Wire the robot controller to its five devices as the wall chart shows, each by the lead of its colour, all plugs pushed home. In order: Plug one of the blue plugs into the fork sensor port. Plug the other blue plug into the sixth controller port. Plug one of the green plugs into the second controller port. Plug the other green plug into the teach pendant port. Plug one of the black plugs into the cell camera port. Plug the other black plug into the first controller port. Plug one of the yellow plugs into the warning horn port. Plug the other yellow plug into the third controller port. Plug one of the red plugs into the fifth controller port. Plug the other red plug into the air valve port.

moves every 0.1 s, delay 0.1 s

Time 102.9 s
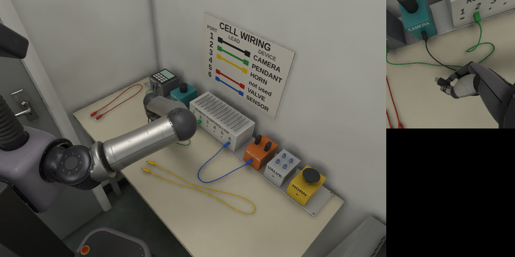C546 R455701460437548561557582494002t514529604i513549605m505538553r492537546e492630370

R530505492505526522500
R530505492507526521500
R530507493509527520500
R531508494510527520500t501512496i502489496r500500501
R531512496512527519500t501511497i502490497
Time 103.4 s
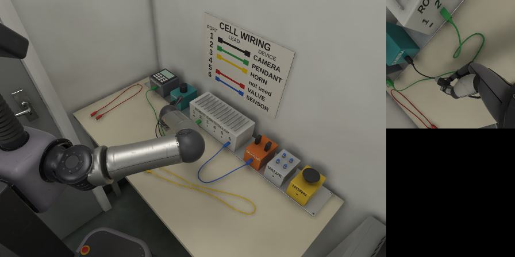C546 R469703458455523586524596487002t514529604i513549605m505538553r492537546e496637358

R533514498513526518500
R532520501512523515500
R530524504510518512500t500510497i501489496
R525525506507512507500t500511496i501488495
R519522506t500515495i502484494
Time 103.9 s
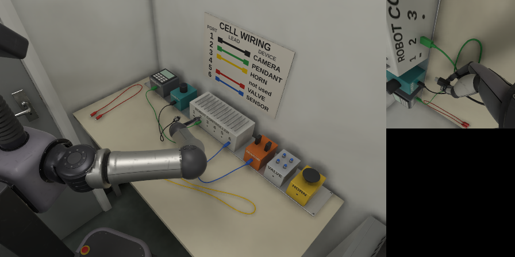C546 R483711459481501598501600499001t514530605i513549605m505538553r492537547e496647354

R512516506t500517494i503482493
R506510504t500515494i503485494
R503505503t500511496i502488496
hold
hold
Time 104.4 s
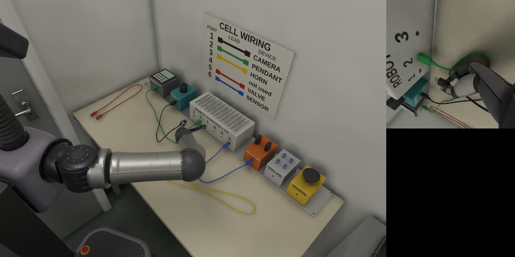C546 R487715460483499599500600501001t513530604i513549606m505538553r492537547e496649356

hold
hold
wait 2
R501500505498499502500
R506499509496499502500
R511497513496500501500
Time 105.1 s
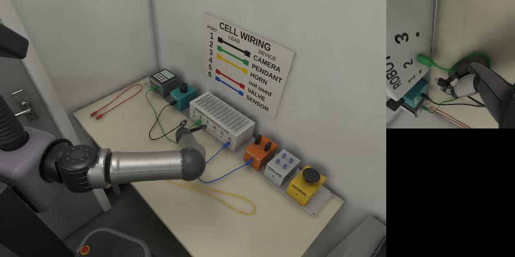C546 R487716461482500598499600499001t513530604i513549606m505538553r492537547e495645361

R515497512496501500500
R512497509t501512496i503486495
R509497507
Rt501515495i503484494
Rt501511496i501488495
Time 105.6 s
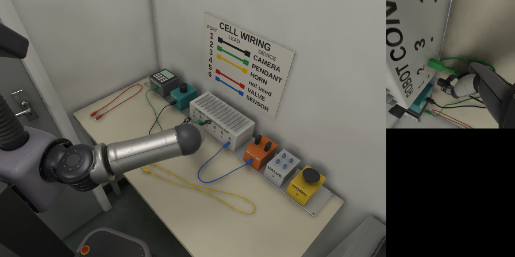C546 R492715466483504598498600495001t513530604i516549606m505538553r492537547e493637371

hold
hold
hold
hold
hold
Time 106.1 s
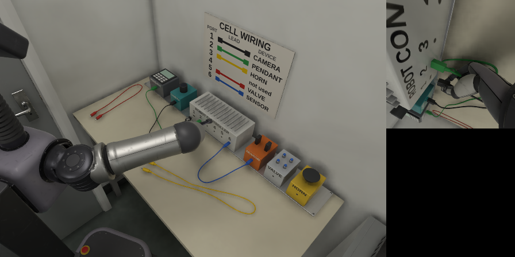C546 R492715466483504598498600495001t512529604i515549605m505538553r492537547e493637371

R499499499499500504500
R498499499498500509500
R498498499497500510500
R498499499497500509500
hold
R500499499499500503500
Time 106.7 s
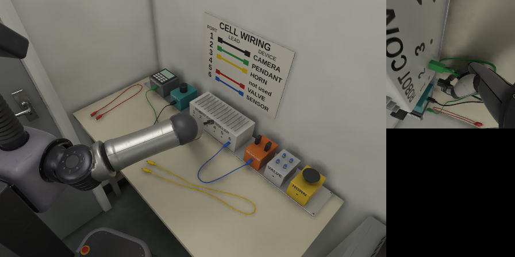C546 R492715465482505598486599492001t512529604i515549605m505538553r492537547e490633376

hold
hold
hold
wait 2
R500499501500499499500
R502499503
